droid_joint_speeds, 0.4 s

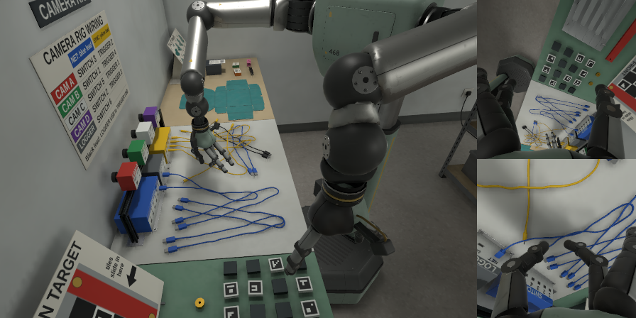R joints 95 52 -125 102 -58 -2 32, 490 -322 116, 1 2 -100, -28 96 2, 23, tips 0 -21 145, 23 102 129, 0 20 146, -23 103 129. L joints 117 27 -130 72 -71 31 -67, 645 280 334, 1 0 -100, 94 -33 1, 126, tips 0 76 145, 23 -102 129, 0 -74 147, -23 -102 129. Torso joints 813. Base. Camera 948 408 791, -51 -60 -62, -73 68 -5

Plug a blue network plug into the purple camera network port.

[-0.07, 0.14, 0.08, 0.43, -0.09, -0.26, -0.45, 0.81, 0.000, 0.000, 0.000, 0.000, 0.000, 0.000, 0.000, 0.000, 0.000, 0.000, 0.000, 0.000, 0.00, 0.00, 0.00, 0.00, 0.00, 0.00, 0.00, 0.00, 0.000, 0.000, 0.000, 0.000, 0.000, 0.000, 0.000, 0.000, 0.000, 0.000, 0.000, 0.000, 0.000, 0.000, 0.000, 0.000]
